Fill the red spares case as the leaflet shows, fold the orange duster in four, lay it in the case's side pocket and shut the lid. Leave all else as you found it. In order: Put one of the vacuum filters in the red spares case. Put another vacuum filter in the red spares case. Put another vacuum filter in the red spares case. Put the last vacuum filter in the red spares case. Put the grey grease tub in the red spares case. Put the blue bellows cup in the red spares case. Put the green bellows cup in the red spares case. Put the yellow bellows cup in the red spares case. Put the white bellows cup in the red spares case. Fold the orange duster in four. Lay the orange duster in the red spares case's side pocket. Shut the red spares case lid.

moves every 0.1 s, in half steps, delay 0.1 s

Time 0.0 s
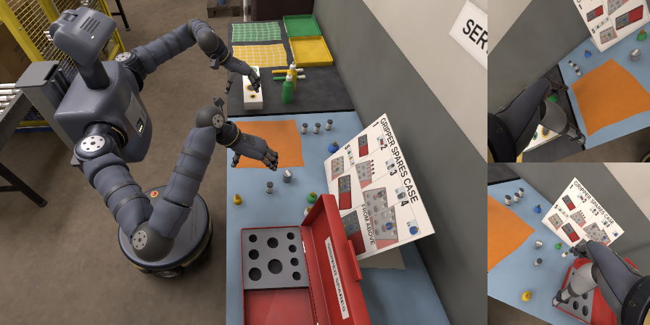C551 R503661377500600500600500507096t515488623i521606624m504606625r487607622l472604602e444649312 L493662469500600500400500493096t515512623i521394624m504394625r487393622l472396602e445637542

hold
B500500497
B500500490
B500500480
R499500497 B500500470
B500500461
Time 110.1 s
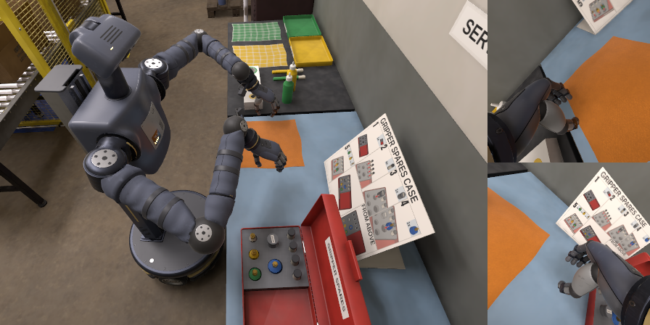C551 R516691403500600500600501508047t515516624i521578625m504578625r488579622l473581609e474664325 L518702481500600500401500514046t515483624i521423625m504422625r488421622l472419609e445652549

R505548588501494498500 Li500499500
R506544579501494498500e522516564
R505536567501494498500
R502526550
R500518532500498500500
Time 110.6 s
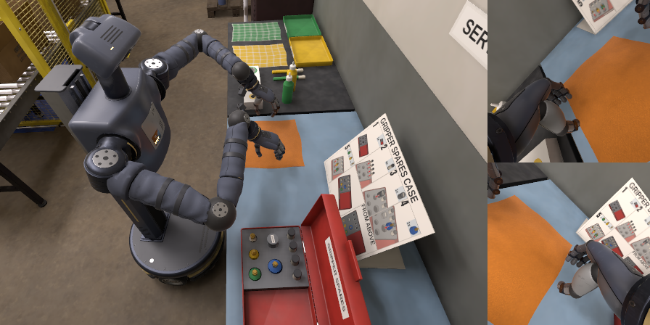C551 R517701423500600500599500513048t515516624i521578625m504578625r488579622l473581609e479669340 L518702481500600500401500514047t515485624i521422625m504422625r488421622l472419609e445652549

hold
hold
hold
hold
R502514501 L500516500
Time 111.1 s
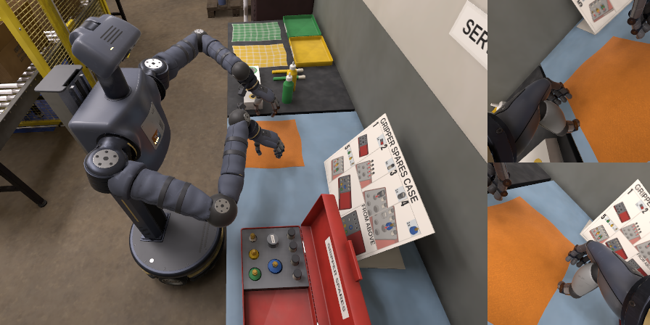C551 R517702424500600500599500514048t515516624i521578625m504578625r488579622l473581609e479669342 L518702481500600500401500514047t515485624i521422625m504422625r488421622l472419609e445652549

R502528501 L502530501
R502538501 L502538501
R503538499 L502538501
R503538499 L503538499
R503538499 L503538499
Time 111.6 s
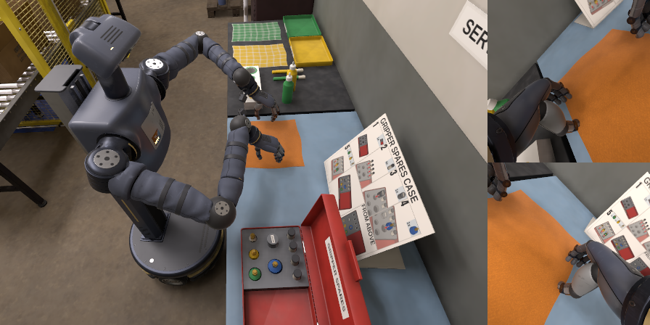C551 R518711424500600500599500514048t515516624i521578625m504578625r488579622l473581609e477674342 L518712481500600500401500514048t515485624i521422625m504422625r488421622l472419609e445655549

R502534501 L502534501
R502526501 L502526501
R502518501 L502518501
R500510500 L500512500
R500510500
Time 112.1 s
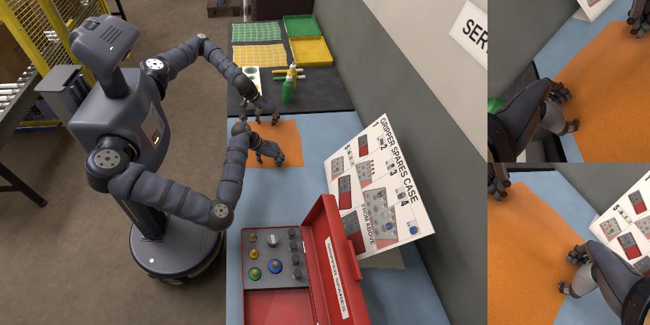C551 R518717425501600500599499514047t515516624i521578625m504578625r488579622l473581609e476677342 L519717481501600500401501514047t515485624i521422625m504423625r488421622l472419609e446657549

Ri500501500 Lm500499500
Rt500499501m500501501 Lm500499501
Lt501500501m500498501
R500510500t500503500i500496500m500497500r500496500l500497500 Lt501496501i500504501m500503501r500504500l500504500
R497510501t500505500m500495500r500495500l500496500 L497510501t500495500i500505500m500504500r500505500l500505500
R496510499i500495500r500495500l500496500 L494510501i500505500m500505500r500505500l500505500
R496510499t501504500i500496500m500495500r500495500l500496500e501498496 L494510501t501495500i500507500m500505500r500505500l500505500
R494510501t501504500i500496500m500495500r500495500l500496500 L494510501t501496500m500505500r500506500l500505500
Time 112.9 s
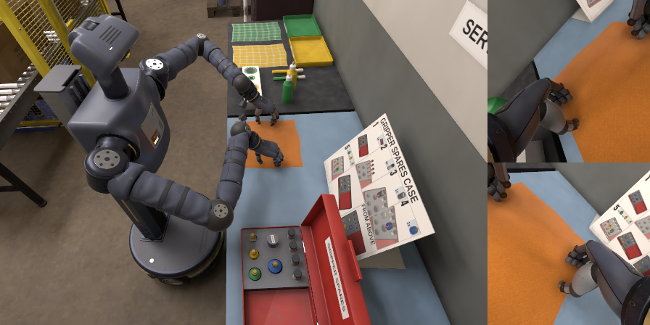C551 R518717425500600500599500514040t514519624i521574625m504573625r488574622l473577609e476677342 L518717481500600500401500514040t514481624i521426626m504427625r488426622l472424609e445657549

R494510501t501504500i500496500m500495500r500495500l500496500 L493510500t501496500i500506500m500505500r500506500l500505500
R494510501t501504500i500496500m500496500r500495500l500496500 L492510502t501496500i500507500m500505500r500506500l500505500
R493510500t502504500i500496500m500496500r500495500l500496500 L492510502t501496500i500507500m500505500r500506500l500505500
R492510502t502504500i500496500m500496500r500495500l500495500 L493510500t501496500i500507499m500505500r500506500l500505500
R492510502t502503500i500496500m500496500r500495500l500495500 L491510499t500496500i500507499m500505500r500506500l500505500
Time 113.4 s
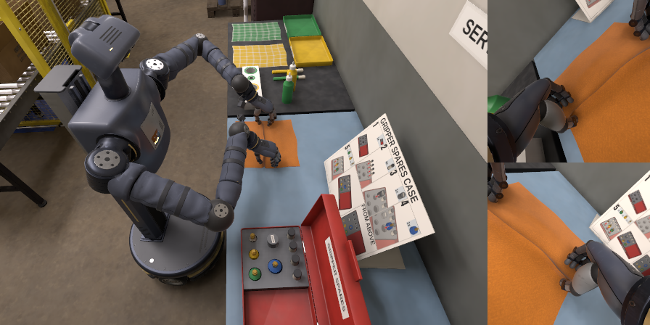C551 R516717425501600500599499514028t514524624i521568625m504566625r488566622l473570609e476677342 L516717481501600500401501514025t515475624i521435626m504435625r488436622l472433609e444657549

R493510503t501503500i500496500m500496500r500495500l500495500 L490510500t500496500i500506500m500505500r500506500l500505500
R493510500i500496500m500496500r500494500l500495500 L493508500t501496500m500505500r500506500l500505500
R493510500t501502500i500496500m500496500r500494500l500495500 L493508500t501496500i500505500m500504500r500506500l500505500
R493510500t501502501i500496500m500496500r500494500l500494500 L491510499t501496500i500506500m500505500r500506500l501505500
R492510502t501502501i500496500m500496500r500494500l500494500 L490510500t501496500i500505500m500505500r500506499l501505500
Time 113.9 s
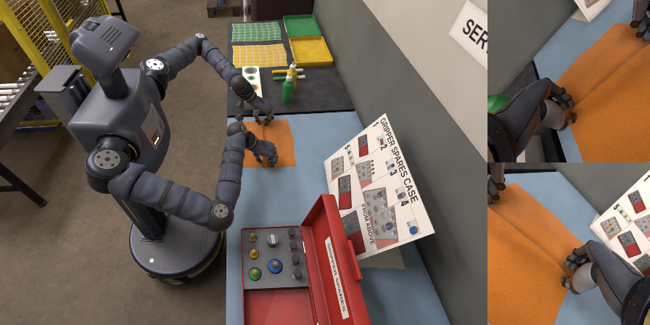C551 R515717425501600500599499514017t514529623i521561625m504560625r488557622l472562609e476677342 L515717480501600500401501514011t514469624i521444626m504442625r488446622l472441609e443657550

R492510502t501503501i500496501m500496501r500494500l500494500 L490510500t501496500i500506499m500505500r500506499l500505500
R492510502t501503500i500496500m500496500r500494500l500494500 L492510502t500495500i500506499m500505500l500505500
R493510500t501504500i500495500m500495500r500495499l500494500 L493510500t500495500i500505499m500505500r500503500l500505500
R494510501t501504500i500494500m500495500l500494500 L494510501t500495500i500504499m500505500l500505500
Rt501504500m500495500 Lt500497499i500502499m500501499
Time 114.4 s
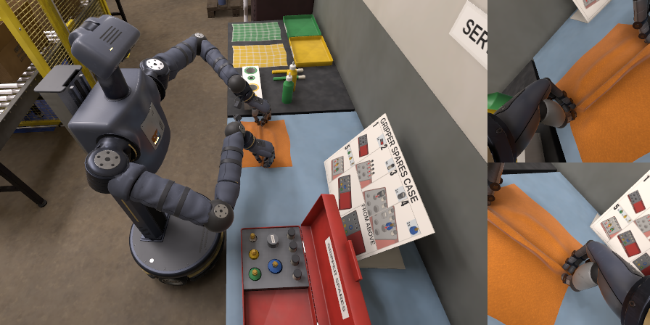C551 R513717425501600500599499514004t514535624i521554625m504553625r487548622l472552610e476677342 L513717480501600500401501514001t515465625i521450626m504449626r488453621l472449609e443657550

Rt500504500i500494499m500495500r500499500 Lt500492498i499505499m501503499
Rt500505500i500494499m500497500 Lt501487496i499507497m501504498
R498512499t501504499i500497499m500498499 Lt501486496i499508497
R498512499501500503500t501510497i500494498m500496498 Lm500505498
Rt501514495i499492497m501495497 L497510501t501485495
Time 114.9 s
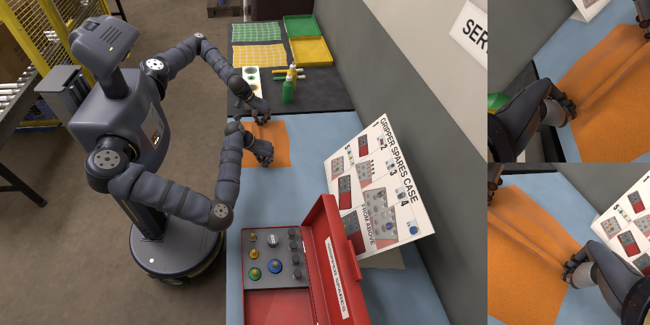C551 R513717426501600500599499514000t515536625i521550626m504551626r487547621l472549610e476677342 L513717480501600500401501514000t515466625i521451625m504449626r488453621l472451609e443657550

R498504499t502515495m501494498 L497502501
R498494499 L497492501i499507497
R500476500 L499476502e498484503
R500460500 L499460502
R498456499 L500454500t501484495
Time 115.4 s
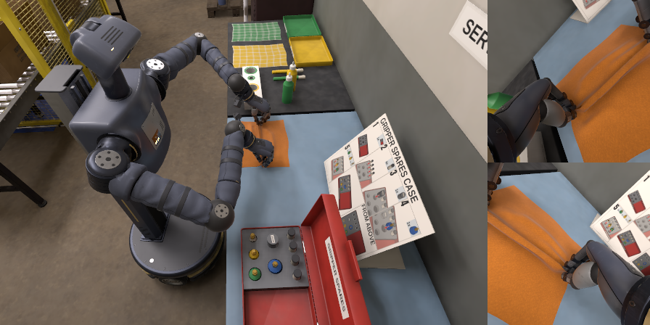C551 R513713426500600500599500514000t515536625i521550626m504551626r487547621l472549610e477675342 L513713480500600500401500514000t515466625i521452625m504451625r488453621l472451609e442654550

R498462499 L500462500
R501476498 L500476500
L500492500
hold
hold
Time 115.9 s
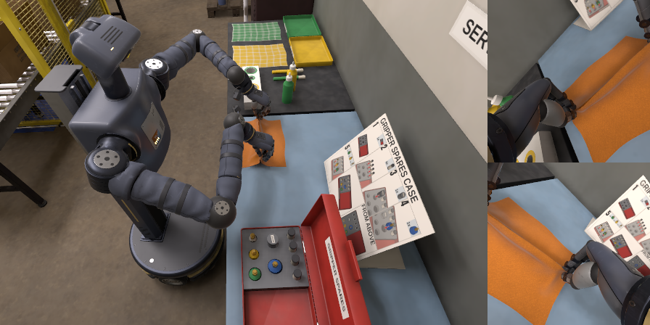C551 R513707426500600500599500514000t515536625i521550626m504551626r487547621l472549610e478673342 L513707480500600500401500514000t515466625i521452625m504451625r488453621l472451609e442653551

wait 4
R500482500 L501484498
R502464501e509472504 L503464499
R503444499e511466505 L503444499
R503432499e512464508 L504434501
R504426501e512462508 L506428499
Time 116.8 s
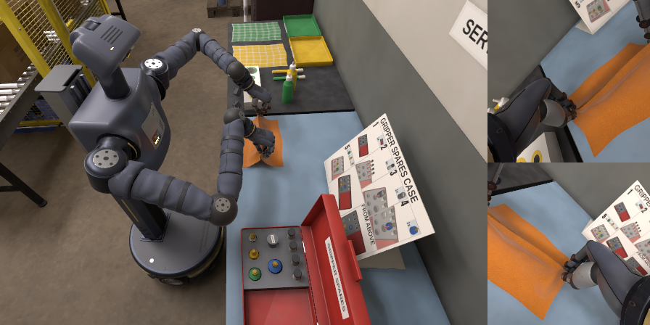C551 R513698425500600500599500514000t515536625i521550626m504551626r487547621l472549610e480667343 L513698480500600500401500514000t515466625i521452625m504451625r488453621l472451609e443650551

R510434500e512448504 L510434500
R523466499e508452498 L523466499
R540502499e504474498 L537506499
R549534500 L549534500
R552548499 L553548500
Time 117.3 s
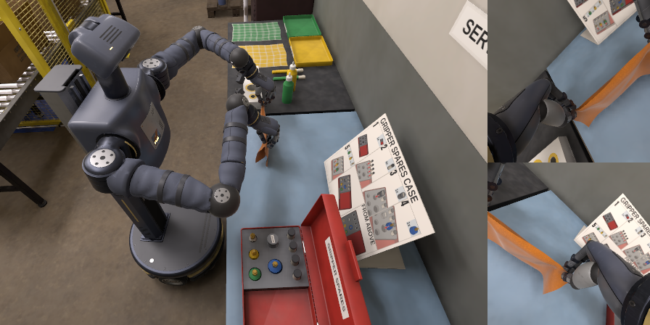C551 R519689425500600500599500514000t515536625i521550626m504551626r487547621l472549610e482659344 L519690480500600500401500514000t515465625i521452625m504451625r488453621l472452609e448650548

R552552499 L553550500
R553548498 L552548499
R554548499 L553548498
R556548500 L554548499
R556548500 L556548500
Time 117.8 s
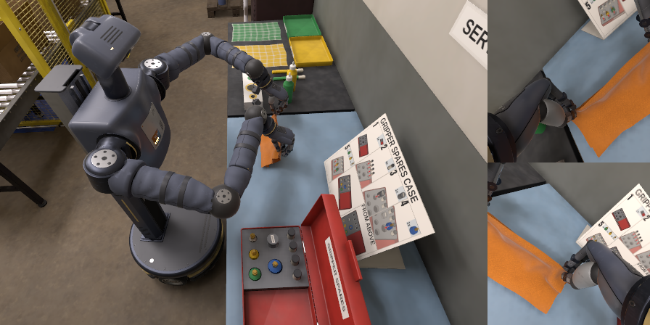C551 R534702425499600500599501514000t515536625i521550626m504551626r487547621l472549610e481665347 L534703480499600500401499514000t515465625i521452625m504451625r488453621l472452609e456655543

R554546499 L556546500e532512476
R550540498 L552540499
R544534499 L544532499
R534526500 L532524500
R522518500 L522516500
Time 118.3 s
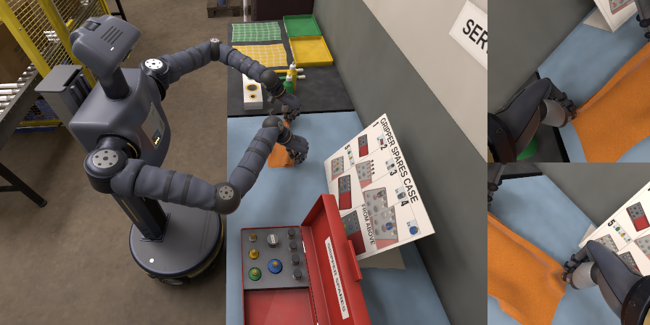C551 R547713425499600500599501514000t515536625i521550626m504551626r487547621l472549610e481668352 L547713480499600500401499514000t515465625i521452625m504451625r488453621l472452609e463659537

R510508500 L512508501
L503502499
hold
hold
Rt501514496m500495497 Lt501485496r500499500l500499500
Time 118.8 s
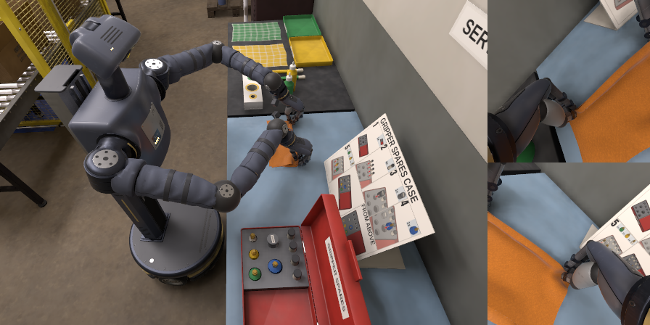C551 R549715425500600500599500514000t515536625i521550626m504551626r487547621l472549610e481669353 L549715480500600500401500514000t515465625i521452625m504451625r488453621l472452609e464659536

R500498500t501506498i500501500m500503499r499508501l498507501 L500498500t500493497i500498500m500495500r499492501l499493501
R500496500t500490500i501515502m500513500r499520502l498517502 L500496500t500508500i500482502m500484501r499480502l498480502
Rt500480500i500526500m500523501r499527500l500528500 L500496500t500518500i500472501m500474501r499470501l500474500
R500496500t500478500m500517499r500519500 L500496500t500520500i499475499m500481499r501480499
R500494500t500487500i500514498m500514499r501509499l502510499 L500494500m500487499l500487498
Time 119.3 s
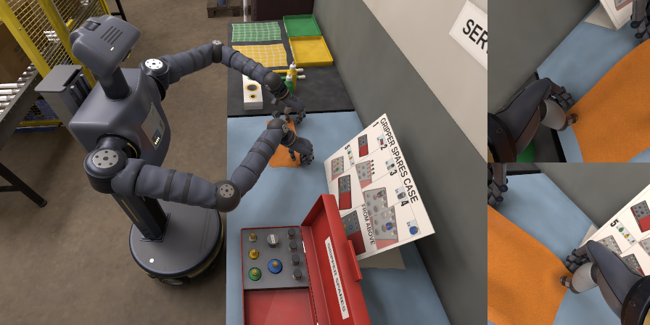C551 R549714425500600500599500514037t515520625i521573626m504571626r486573622l471575611e481669353 L549714480500600500401500514038t515480625i521427626m504427626r487426623l471426610e464659536

R500490500500496500500r501506499l501506499e502486494 L498486499i500495499r500496499l501493499
R500482500500490500500e503484492 L498474499
R500464500500480500500 L496452502
R499452502500474500500 L488434506500502500500r500499500
R494452508500468500500 L466432520500510500500
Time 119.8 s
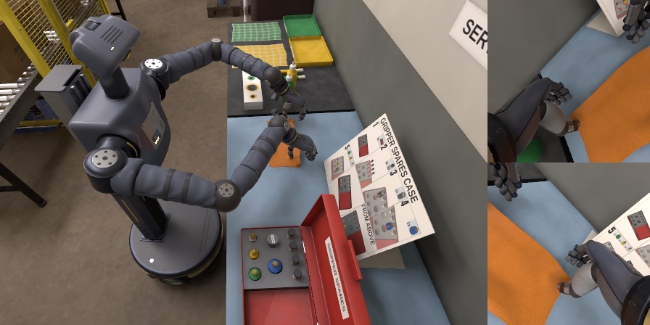C551 R549707426500600500596500526048t515515625i521578625m504578626r487578621l472581610e482664351 L548705481500600500401500514048t515485624i521422625m504422625r487422622l472419609e463656538

R487460518500464500500 L442444535500520500500
R485474526500462500500 L426454544500526500500
R484488530500462500500 L422460546500528500500
R485496529500462500500 L422462546500528500500
R483502527500464500500 L423464544499528502500
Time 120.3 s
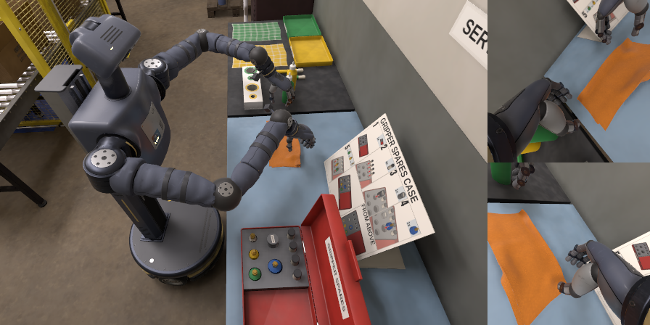C551 R546701432500600499582500558048t515515625i521578625m504578626r487579621l472581610e482662351 L530692491501600500407501536048t515485624i521422625m504422625r487421622l472419609e444650550

R483502527503464499500 L428466540499524502500
R482502529502462501500 L438472537499522502500
R485502529500462500500e501498516 L452478527499518502500
R485502529500462500500 L466486520500512500500
R486502527500462500500 L483492510500506500500
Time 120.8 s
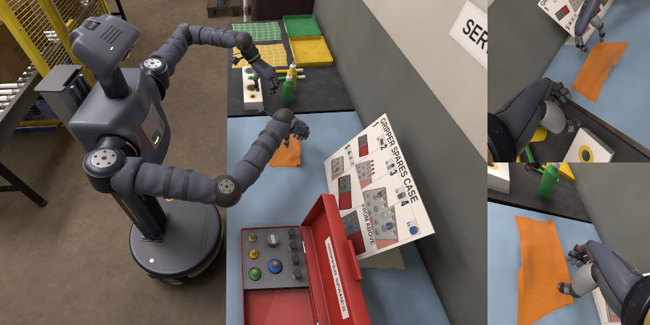C551 R541702440500600500557500582048t515515625i521578625m504578626r487579621l472581610e483663355 L515685500501600500414501552048t515485624i521422625m504422625r487421622l472419609e428647555

R483502527500464500500
R483502527500464500500
R483500527500462500500
R485500529502462501500e502494536
R485500529502462501500e502482533
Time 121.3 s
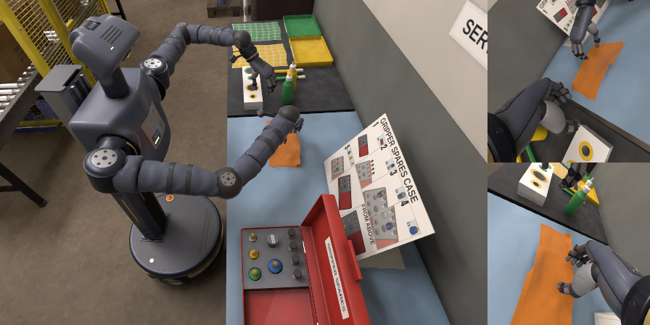C551 R537702447500600500526500597048t515515625i521578625m504578626r487579621l472581610e483663363 L514685500500600500415501553048t515485624i521422625m504422625r487421622l472419609e427647555

R486500524501466498500e506476531
R487500523501470498500e502478528
R490500518500478500500e501484527
R492500512500486500500e502490521
R495500507500492500500e500492510
